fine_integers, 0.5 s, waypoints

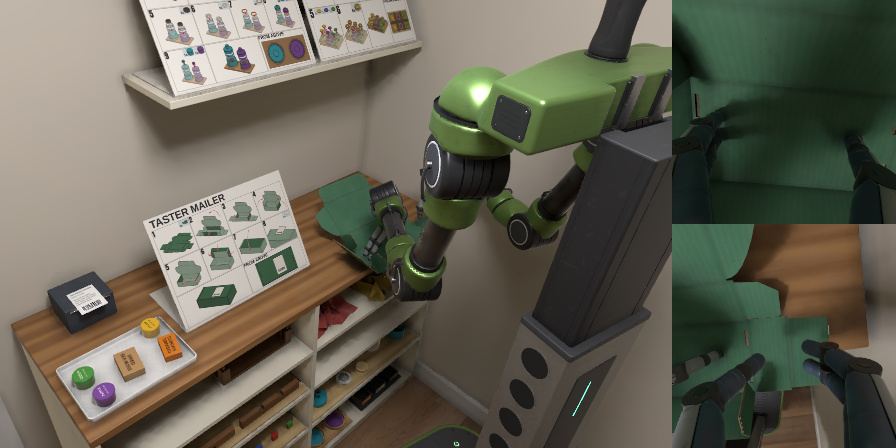R 580 -208 934, 24 5 -97, 19 -98 0, 40, tips 0 -29 145, 12 27 147, -12 28 147. L 544 -23 876, 12 4 -99, 19 -98 -1, 126, tips 0 76 145, 12 -73 146, -12 -75 146. Base. Camera -476 842 1845, 69 -46 -56, -51 -86 6
58039,-20761,93423,-30795,-3005,-3773,3988,0,-2935,14531,1151,2743,14691,-1151,2783,14662,54370,-2286,87636,-30940,-3020,-1956,12610,0,7555,14489,1152,-7347,14643,-1151,-7522,14607,0,0,0

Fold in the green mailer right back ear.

68198,-20158,91761,-31067,-2959,-2355,3981,0,-2909,14527,1151,2762,14698,-1151,2793,14701,54297,-2175,86575,-30927,-3005,-1933,11770,0,7370,14581,1152,-7378,14631,-1152,-6417,14979,-22,16,1
